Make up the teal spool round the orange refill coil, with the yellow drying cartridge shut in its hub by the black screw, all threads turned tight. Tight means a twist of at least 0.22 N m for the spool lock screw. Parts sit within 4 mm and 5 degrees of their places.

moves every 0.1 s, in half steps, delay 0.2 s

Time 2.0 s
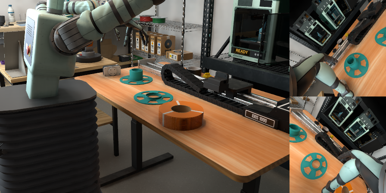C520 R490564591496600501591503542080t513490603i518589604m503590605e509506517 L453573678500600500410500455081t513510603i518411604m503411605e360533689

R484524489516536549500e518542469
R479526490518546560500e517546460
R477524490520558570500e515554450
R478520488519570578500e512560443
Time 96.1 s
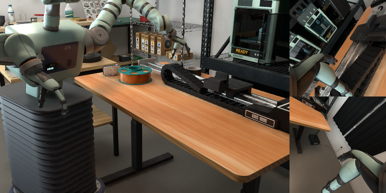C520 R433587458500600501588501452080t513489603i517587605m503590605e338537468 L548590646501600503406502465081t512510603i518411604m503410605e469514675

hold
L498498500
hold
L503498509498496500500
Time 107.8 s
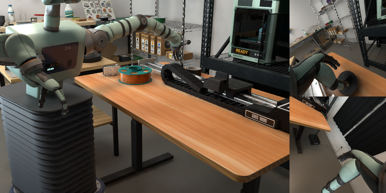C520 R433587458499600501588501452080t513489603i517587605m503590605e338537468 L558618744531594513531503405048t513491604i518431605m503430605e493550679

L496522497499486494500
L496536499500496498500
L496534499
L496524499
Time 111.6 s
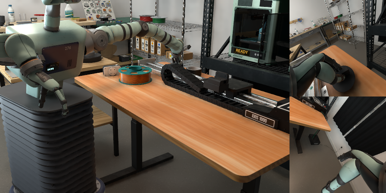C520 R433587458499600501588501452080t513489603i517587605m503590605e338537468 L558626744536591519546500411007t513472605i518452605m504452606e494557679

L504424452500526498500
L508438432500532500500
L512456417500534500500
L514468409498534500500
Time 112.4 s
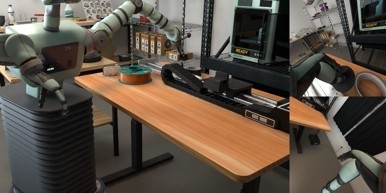C520 R433587458499600501588501452080t513489603i517587605m503590605e338537468 L562604718541591504509501400007t513472605i518452605m504452606e486525672

L515476401500536500500
L515478401498536500500
L515476401498534500500
L515474403498534500500
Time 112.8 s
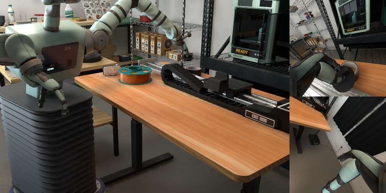C520 R433587458499600501588501452080t513489603i517587605m503590605e338537468 L565599696541591494482502402007t513472605i518452605m504452606e482518669

L515476403498536500500
L517476401500536498500
L517476401500534498500
L515478403498534500500
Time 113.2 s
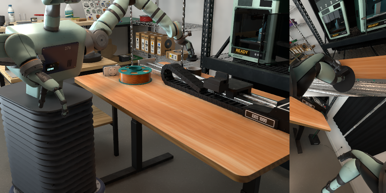C520 R433587458499600501588501452080t513489603i517587605m503590605e338537468 L569595674538591484457501410007t513472605i518452605m504452606e480515667

L515480403498536500500
L517482401498536500500
L517482403498534500500
L516486405498534498500t502486495
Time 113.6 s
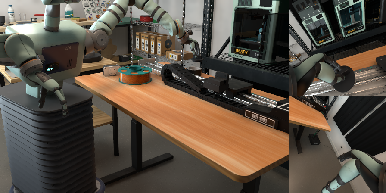C520 R433587458499600501588501452080t513489603i517587605m503590605e338537468 L573591652533591475435502424007t513472605i518452605m504452606e481516667

L516490407500534498500
L513492413500530500500
L510494433498522500500
L507496457498516498500
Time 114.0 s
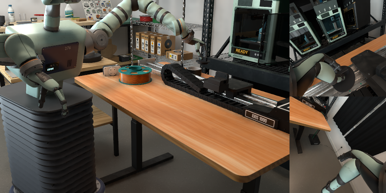C520 R433587458499600501588501452080t513489603i517587605m503590605e338537468 L576588630525591468418503443007t513472605i518452606m504452606e487523670

L501496480
L499496496
L498496502498502500500
hold
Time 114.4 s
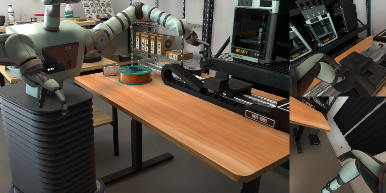C520 R433587458499600501588501452080t513489603i517587605m503590605e338537468 L578588619521591465412503453007t514472605i518452606m504452606e492533672

L496496501
B500500501
B497495507
B492487519
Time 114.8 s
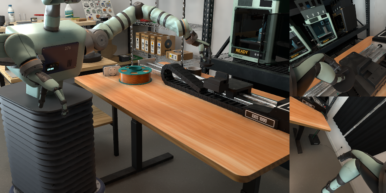C520 R433587458499600501588501452080t513489603i517587605m503590605e338537468 L578588619521591464411502454007t514472605i518452606m504452606e492533672

B488479533
B483470546
B479463556
B477458564
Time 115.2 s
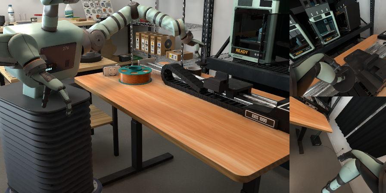C520 R436587459499600501590501457080t513489603i517587605m503590605e339537463 L572589628523591465414502449007t514472605i518452606m504452606e482532676

B476454570
B475453572
B475453571
B475455568
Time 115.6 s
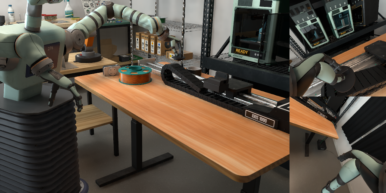C520 R442587464499600500597501475080t513489603i517587605m503590605e347537449 L542588656529591470425502433007t514472605i518452606m504452606e446533685

B477459562
B481465553
B485473543
B489481530
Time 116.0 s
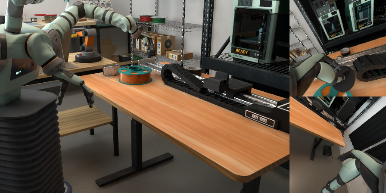C520 R447587470499600500600501496080t513489603i517587605m503590605e359537436 L506588679535591477441503419007t514472605i518452606m504452606e405533688

B494490516
hold
hold
hold
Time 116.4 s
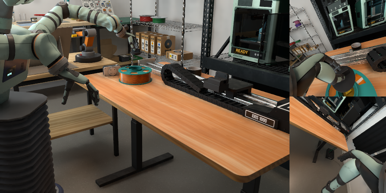C520 R450587473499600501600501506080t513489603i517587605m503590605e365537431 L487588686537591481449503414007t514472605i518452606m504452606e387534686

hold
hold
hold
hold
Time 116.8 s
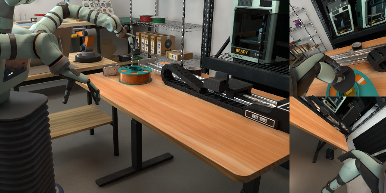C520 R451587473499600500600501506080t513489603i517587605m503590605e365537431 L488589687537591481449502414007t514472605i518452606m504452606e387533686

hold
hold
hold
L494512501
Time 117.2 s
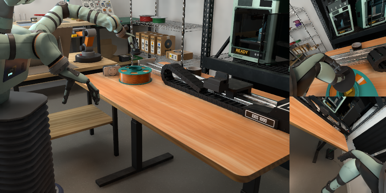C520 R450587473499600500600501506080t513489603i517587605m503590605e365537431 L488588687537591481449502414007t514472605i518452606m504452606e387533686

L494532501
L493550503500498500500
L491562505
L491552503500498500500
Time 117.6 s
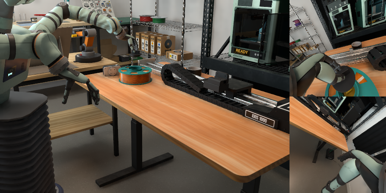C520 R450587473499600500600501506080t513489603i517587605m503590605e365537431 L488592687537591481449503414007t514472605i518452606m504452606e387535687

L494534499
L496514499
hold
L496496499
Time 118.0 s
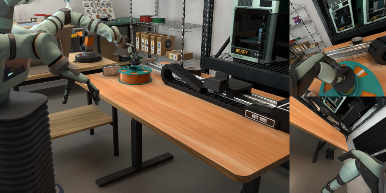C520 R450587473499600500600501506080t513489603i517587605m503590605e365537431 L487604688537591481450502413007t514472605i518452606m504452606e388543689

hold
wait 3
L496498499502500498500
L496502501
L496506501504500501500
